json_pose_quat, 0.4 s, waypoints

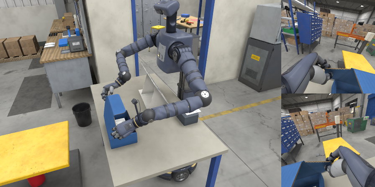R 577 95 1003, 41 62 -68, 88 -47 10, 0, tips 14 40 123, 20 50 124, 5 57 126, -14 55 123, -27 52 109. L 573 445 1004, 42 -61 -67, -86 -49 -9, 3, tips 15 -36 124, 21 -51 125, 4 -58 125, -13 -58 122, -27 -53 110. Base. Camera 634 1272 1720, -22 -83 -51, -96 28 -5
{"right": {"position": [0.577, 0.095, 1.003], "rotation": [0.167, -0.776, -0.486, -0.367], "gripper": 0.000, "thumb": [0.014, 0.040, 0.123], "index": [0.020, 0.050, 0.124], "middle": [0.005, 0.057, 0.126], "ring": [-0.014, 0.055, 0.123], "little": [-0.027, 0.052, 0.109]}, "left": {"position": [0.573, 0.445, 1.004], "rotation": [0.165, 0.781, -0.475, 0.371], "gripper": 0.003, "thumb": [0.015, -0.036, 0.124], "index": [0.021, -0.051, 0.125], "middle": [0.004, -0.058, 0.125], "ring": [-0.013, -0.058, 0.122], "little": [-0.027, -0.053, 0.110]}, "base": [0.000, 0.000, 0.000]}

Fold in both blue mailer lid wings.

{"right": {"rotation": [0.171, -0.775, -0.484, -0.368], "gripper": 0.001, "thumb": [0.021, 0.080, 0.099], "index": [0.019, 0.030, 0.113], "middle": [0.005, 0.042, 0.118], "ring": [-0.012, 0.049, 0.121]}, "left": {"position": [0.573, 0.446, 1.004], "gripper": 0.000, "thumb": [0.022, -0.078, 0.099], "index": [0.019, -0.031, 0.112], "middle": [0.005, -0.044, 0.118], "ring": [-0.011, -0.051, 0.119], "little": [-0.027, -0.053, 0.109]}}
